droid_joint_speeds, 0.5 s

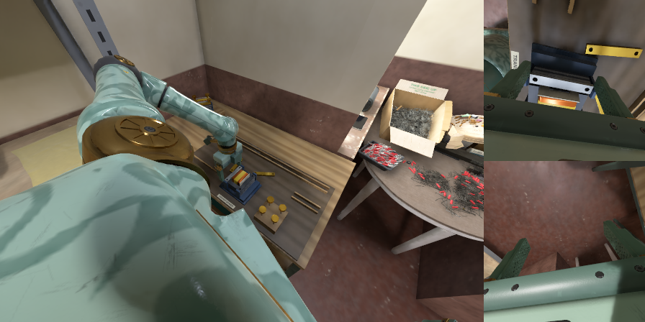R joints 66 47 -77 122 108 -114 110, 370 -187 976, 0 -1 -100, 0 100 -1, 110. L joints 64 95 -99 117 92 -62 -27, 266 468 898, 2 -4 -100, 94 35 0, 95. Torso joints 402. Base. Head 60 48. Camera 85 68 1438, 34 58 -74, 86 -51 0

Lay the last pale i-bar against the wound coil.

[0.00, 0.00, 0.00, 0.00, 0.00, 0.00, 0.00, 0.00, 0.00, 0.00, 0.00, 0.00, 0.00, 0.01, -0.01, 0.00, 0.000, 0.000, 0.000, 0.000, 0.00, 0.00]
